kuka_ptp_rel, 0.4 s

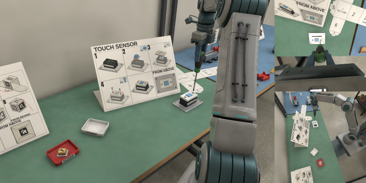R joints 66 35 9 71 -6 76 -48, 351 -512 239, -3 1 -100, -15 -99 -1, 31. Torso joints 459. Base. Camera 29 373 636, 50 -67 -54, -79 -61 2

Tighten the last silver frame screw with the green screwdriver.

PTP_REL {A1 5.56, A2 -0.23, A3 9.30, A4 1.70, A5 -5.73, A6 -1.31, A7 -44.84}
GRIP(25.7)
